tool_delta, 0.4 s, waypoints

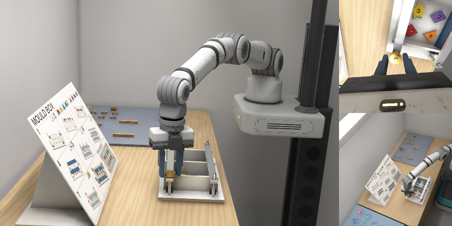R 18 455 1061, 0 100 0, 96 0 28, 35. Base. Camera 537, 1 27 96, 100 -4 0

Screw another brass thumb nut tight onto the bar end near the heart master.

R499500500500500486465 B500500500
